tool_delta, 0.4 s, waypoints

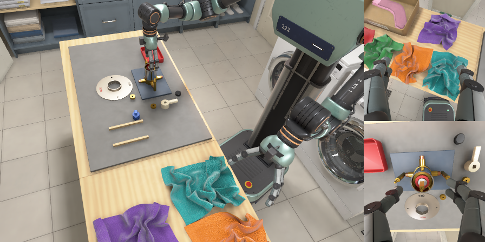R -90 782 976, 0 100 0, 36 0 -93, 85, tips 0 -52 145, 12 51 147, -12 51 147. L 241 654 325, -45 82 -36, -62 0 79, 126, tips 0 75 145, 12 -74 147, -12 -74 147. Base. Camera 933, 6 78 62, 100 -7 0

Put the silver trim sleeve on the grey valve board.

R500495518500500500488t500508500i500493500m500494500 L500502499500500500500 B500500500
